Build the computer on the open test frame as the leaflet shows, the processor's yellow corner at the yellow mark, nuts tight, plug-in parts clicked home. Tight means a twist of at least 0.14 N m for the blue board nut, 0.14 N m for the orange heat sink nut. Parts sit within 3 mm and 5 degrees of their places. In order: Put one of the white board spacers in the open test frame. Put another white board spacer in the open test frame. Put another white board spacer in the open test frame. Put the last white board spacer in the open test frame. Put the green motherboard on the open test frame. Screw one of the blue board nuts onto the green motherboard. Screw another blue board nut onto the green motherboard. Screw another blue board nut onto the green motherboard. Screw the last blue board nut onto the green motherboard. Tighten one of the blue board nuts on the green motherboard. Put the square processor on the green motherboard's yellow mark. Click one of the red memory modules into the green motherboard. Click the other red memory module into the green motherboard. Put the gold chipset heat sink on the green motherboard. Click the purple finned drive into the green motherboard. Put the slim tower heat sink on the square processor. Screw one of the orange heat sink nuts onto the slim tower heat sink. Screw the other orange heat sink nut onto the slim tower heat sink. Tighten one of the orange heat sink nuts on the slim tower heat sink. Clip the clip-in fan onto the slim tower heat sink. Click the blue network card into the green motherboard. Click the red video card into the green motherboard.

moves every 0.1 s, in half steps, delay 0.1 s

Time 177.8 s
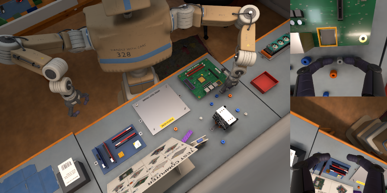C562 R398717352500600500553500585038t500472630i500527630e353630379 L600766398500600500583500555025t500521630i500479631e605669445

L498496501
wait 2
Lt500494500i500505500
hold
Lt500495500i500505500
Lt500497500i500505500
Li500505500
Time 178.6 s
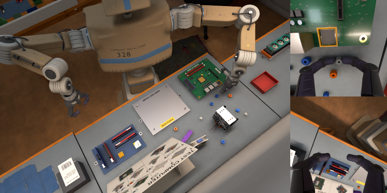C562 R398717352500600500553500585038t500472630i500527630e353630379 L600766398500600500583500555015t500515630i500484631e605669445

Lt500498500i500505500
Lt500501500i500501500
Lt500499499i500503498
Lt500498498i500505497
Lt500497498i500505497
Lt500496498i500506497
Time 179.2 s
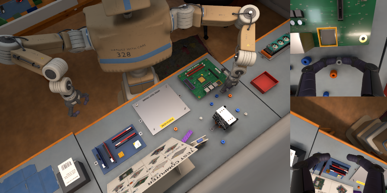C562 R398717352500600500553500585038t500472630i500527630e353630379 L600766398500600500583500555010t500514630i500488630e605669445

hold
hold
L498490501
L498482501
L496468501500502500500
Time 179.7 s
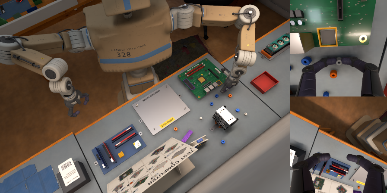C562 R398717352500600500553500585038t500472630i500527630e353630379 L600765398500600500583500555009t500514629i500489630e605669445

L490460498500504500500
L474456490500506500500t500496498i500506497
L459458482500510500500
L444464477502514500500
L433470470502514500500i500507497
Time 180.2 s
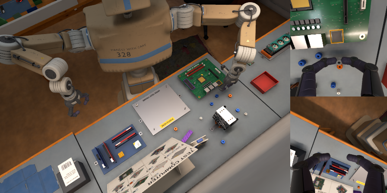C562 R398717352500600500553500585038t500472630i500527630e353630379 L595756396500600499586500551009t500514629i500489630e604666444

L427478469500514500500
L425482468500516500500t500495498
L425484468500516500500e476472435
L426484466500516500500i500508496e471470432
L425486468500514500500e470476435
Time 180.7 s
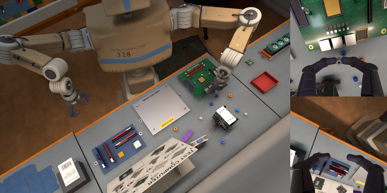C562 R398717352500600500553500585038t500472630i500527630e353631379 L576751387501600500592499538009t500513629i500488630e600661430

L425486468500514502500
L425486468500516502500
L427486469500516502500
L427488469500516500500
L426490466500516500500
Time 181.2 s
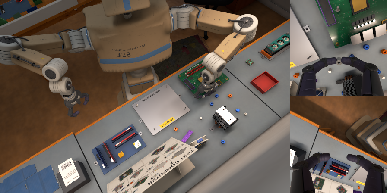C562 R398717352500600500553500585038t500472630i500527630e353631379 L557748378501600500597499525009t500513629i500489630e591657413

L426496466500516502500
L429504469500514502500e446498448
L438516473500514500500
L452526478498514500500
L470528487498510501500
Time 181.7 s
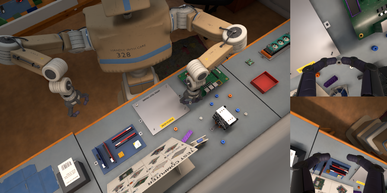C562 R398717352500600500553500585038t500472630i500527630e353631379 L538748369501600500599499511009t500513629i500489630e576656398

L485524494500506502500
L494514501
hold
L501498502498500500500
hold
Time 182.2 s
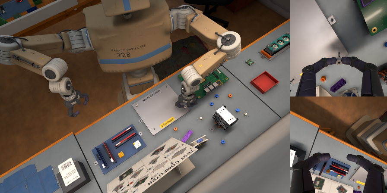C562 R398717352500600500553500585038t500472630i500527630e353631379 L533754367500600500600500506009t500513629i500489630e572660394

hold
hold
hold
L503498505
hold
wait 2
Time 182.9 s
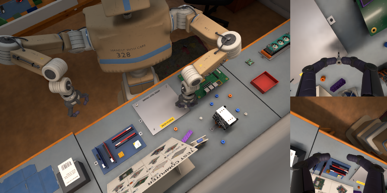C562 R398717352500600500553500585038t500472630i500527630e353631379 L534754367501600500600499506009t500513629i500489630e573660395

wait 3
L501500504
L501504504
L501506504
L499508504500500502500
L499506504
L501506502
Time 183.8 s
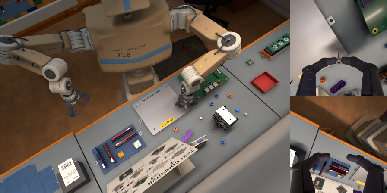C562 R398717352500600500553500585038t500472630i500527630e353631379 L534756368500600500600500506009t500513629i500489630e573661395

L501506502
L500508502
L500508502
L501510502
L501510502
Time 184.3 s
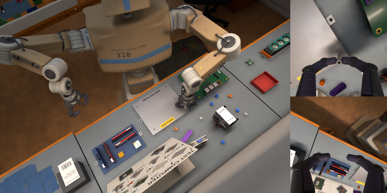C562 R398717352500600500553500585038t500472630i500527630e353631379 L534758368500600500600500506009t500513629i500489630e573663394

L501508502
L501508502
L501510502
L500510502
L500510502
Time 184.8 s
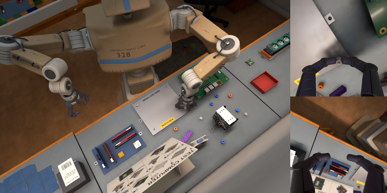C562 R398717352500600500553500585038t500472630i500527630e353631379 L534761368500600500600500506009t500513629i500488630e573665394

L501508502
hold
hold
hold
Lt500497499i500505498
Lt500499500i500501500
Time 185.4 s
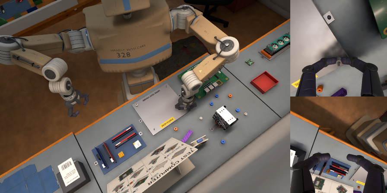C562 R398717352500600500553500585038t500472630i500527630e353631379 L534763368500600500600500506009t500513629i500488630e573666394

Lt500502500i500498500
Lt500504500i500496500
L500498502t500508499i500492499
Lt500506500i500492499
Li500495500
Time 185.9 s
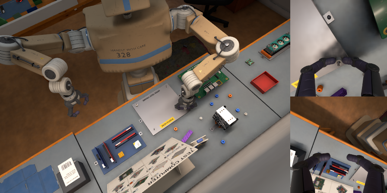C562 R398717352500600500553500585038t500472630i500527630e353631379 L534763368500600500600500506017t500518630i500484631e573666394

hold
hold
L501494502
L501488502
L500476502
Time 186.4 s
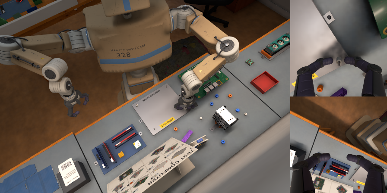C562 R398717352500600500553500585038t500472630i500527630e353631379 L534762368500600500600500506026t500521630i500479631e573666394

L503464503
L514456503498500500500
L534460504496498499500
L563470504494496501500
L589476506490492500500
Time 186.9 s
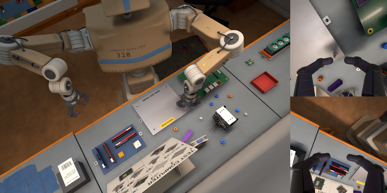C562 R397717352500600500553500585038t500472630i500527630e353631379 L538754368500600497600500507026t500521630i500479631e576661397

L607482508488490499500e564486568
L616484506488490497500e566492577
L619484507488490497500e561500582
L616486506486490497500e548504577
L614484506486490497500
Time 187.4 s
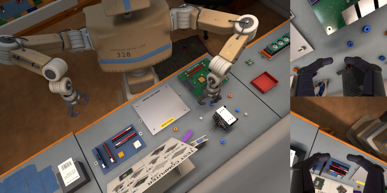C562 R398717352500600500553500585038t500472630i500527630e353631379 L568750369501599487599501515026t500521630i500479631e593659416

L614486504486490497500
L615492498487492495500
L615500490487490495500
L606512477489490495500
L596524465487490495500
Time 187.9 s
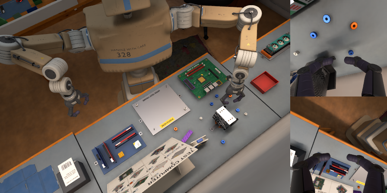C562 R398717352500600500553500585038t500472630i500527630e353631379 L598748367505597476597501524026t500521630i500479631e602662434

L585534454487490495500
L564536453489492495500
L540532462491494496500e488514462
L518520474
L503508486
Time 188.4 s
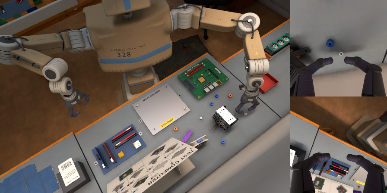C562 R398717352500600500553500585038t500472630i500527630e353630379 L616757357510594468595500530026t500521630i500479631e601667429

hold
hold
L498496501
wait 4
L496496501
L494496501
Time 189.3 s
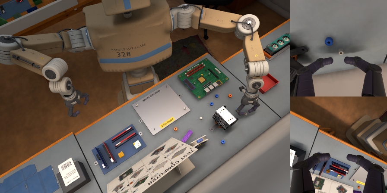C562 R398717352500600500553500585038t500472630i500527630e353630378 L617758356510594467595500531026t500521630i500479631e600667427

L496496501
hold
hold
L503504503
L507512504
L508522502
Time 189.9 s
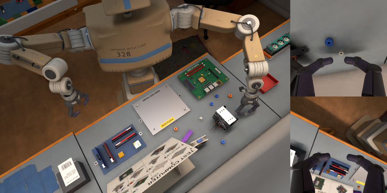C562 R398717352500600500553500585038t500472630i500527630e353630378 L617759356510594467595500531026t500521630i500479631e600668427

L504528501
L501526502
L500516502
L498504501498498500500
hold
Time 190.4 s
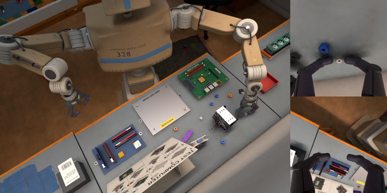C562 R398717352500600500553500585038t500472630i500527630e353630378 L618765356510594467595500531026t500521630i500479631e599671425

hold
hold
L500498502t500494500i500505500
hold
Li500505500
Lt500497500i500505500
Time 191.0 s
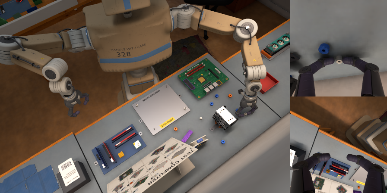C562 R398717352500600500553500585038t500472630i500527630e353630378 L618766356511594467595500531017t500516630i500483631e599671426

Li500505500
Lt500498500i500505500
Lt500501500i500501500
Lt500499499i500503498
Lt500497498i500506496
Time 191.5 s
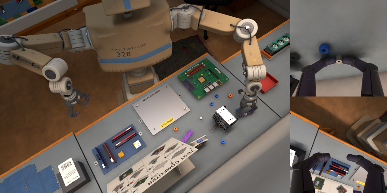C562 R398717352500600500553500585038t500472630i500527630e353630378 L618766356511594467595500531012t500515630i500487631e599671426

Lt500496497i500507495
hold
Lt500495498i500507497
hold
hold
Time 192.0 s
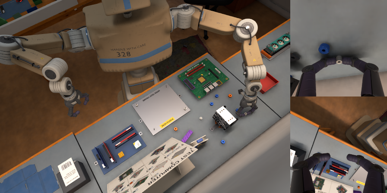C562 R398717352500600500553500585038t500472630i500527630e353630378 L618766356511594467595500531009t500514629i500489629e599671426

L498488501
L497480503
L493472504500502500500
L486468509500504500500
L468468515500512500500
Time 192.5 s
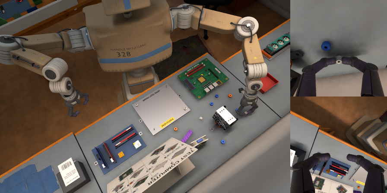C562 R398717352500600500553500585038t500472630i500527630e353630378 L617762356510594467595500531009t500514629i500488630e600670427

L450470521500518500500
L436476526500526500500
L428480528502530500500
L426484526500532500500
L424486527500534500500
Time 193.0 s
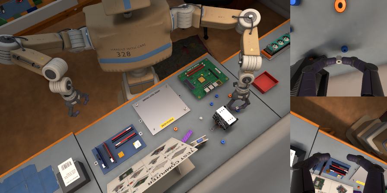C562 R398717352500600500553500585038t500472630i500527630e353630378 L602756362504594466599500510009t500514629i500488630e602667435

Re502500499 L423486523500534500500e502490509
L421488523502534500500
L421490521501534502500
L422490519500534502500
L422492517500532502500
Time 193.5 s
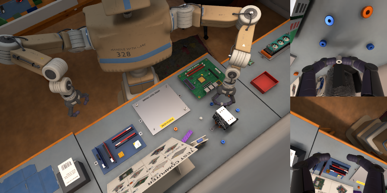C562 R398717352500600500553500585038t500472630i500527630e353630378 L582753368493594466598500479009t500514629i500488630e603665438

L420492518500532500500
L418494518500534500500
L420494516500534500500e489490469
L420494516501532502500
L422492517501532502500
